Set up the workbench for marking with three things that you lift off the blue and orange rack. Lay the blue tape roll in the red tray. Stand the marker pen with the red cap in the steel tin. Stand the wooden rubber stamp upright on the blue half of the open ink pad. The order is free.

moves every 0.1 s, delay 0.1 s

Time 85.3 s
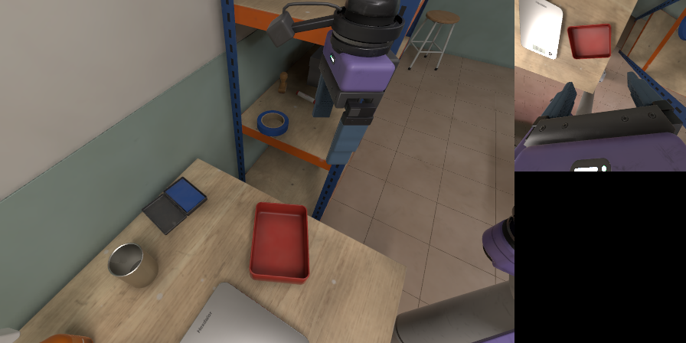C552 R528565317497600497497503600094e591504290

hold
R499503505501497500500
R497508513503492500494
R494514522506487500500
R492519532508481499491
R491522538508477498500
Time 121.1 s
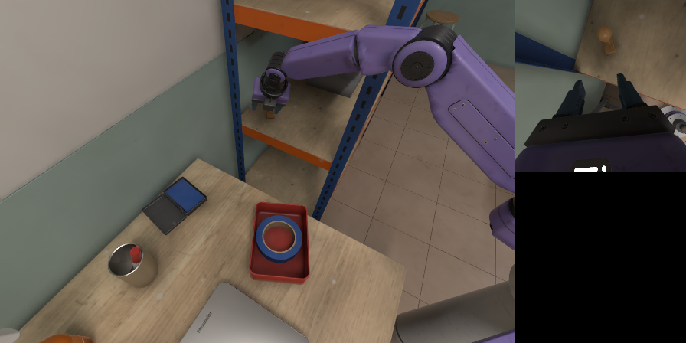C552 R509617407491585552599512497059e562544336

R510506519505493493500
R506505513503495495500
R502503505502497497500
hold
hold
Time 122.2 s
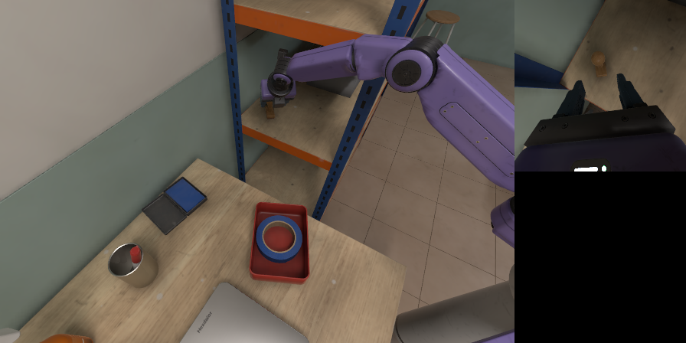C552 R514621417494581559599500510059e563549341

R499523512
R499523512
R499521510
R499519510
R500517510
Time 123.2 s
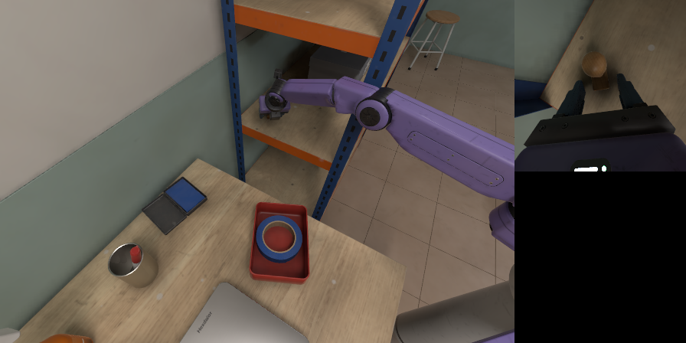C552 R513641427494581559599500510059e561575347

hold
R500500500500500501460
hold
hold
R500500500
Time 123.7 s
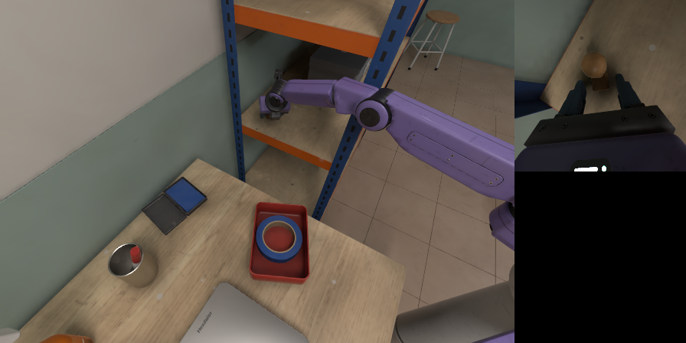C552 R513641427494581559600500510039e561575347

hold
hold
R500495499
R501487497
R501481493
R501480487
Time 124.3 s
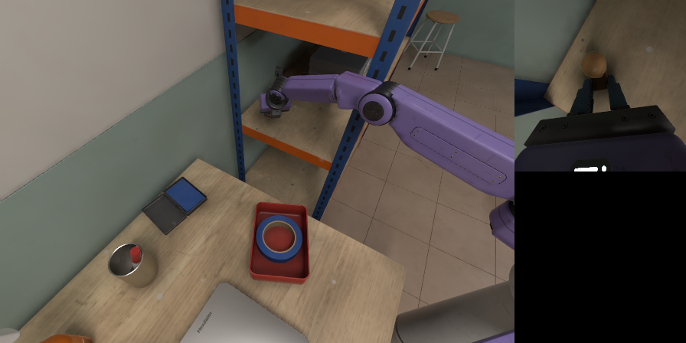C552 R514637426494581559600500510029e562571347

R501483484
R502489486
R501495491
R500498495
hold
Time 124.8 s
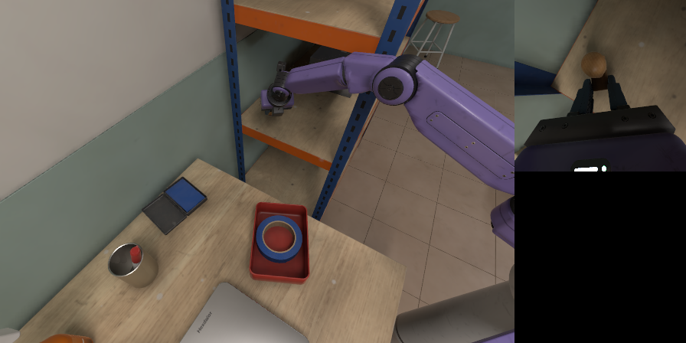C552 R514631419494581559600501510029e562557344

hold
hold
R495497491500497499500
R488494481499494498500
R479492469499492498500
R473494460498491498500
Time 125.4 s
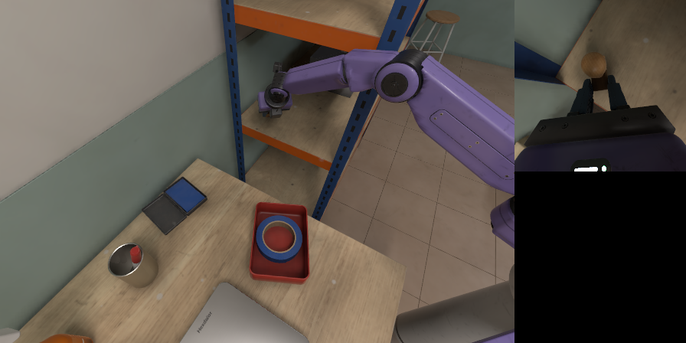C552 R511629414492581557599499516029e561554341

R469495454498490498500
R469497453499489499500
R468497452499489499500
R469497453499490499500
R469497452499489500500
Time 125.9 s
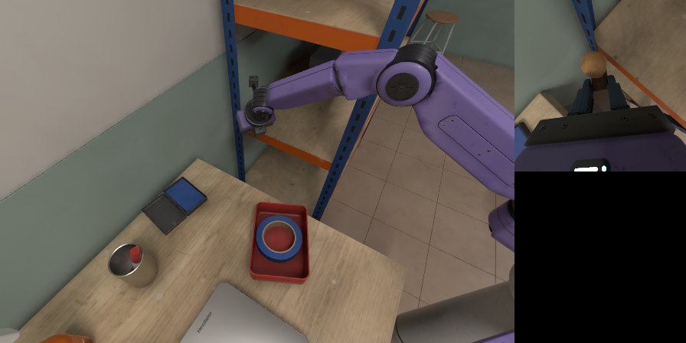C552 R494627388483583553594497535029e555547329

R470497451499489501500
R471498451499489501500
R472497451500489501500
R472497450500489501500
R473497450500489501500
